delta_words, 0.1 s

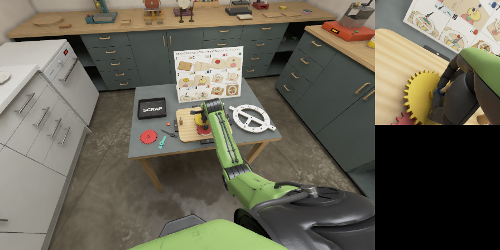R 89 624 528, 0 100 0, 1 0 100, 3, tips 18 35 106, 18 62 107, 6 44 73, -10 40 64. Base. Camera 669, 0 79 61, 100 0 0

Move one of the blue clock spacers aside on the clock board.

R right 0 close 3t501507497i501492497m500500497r500500497 B500500500
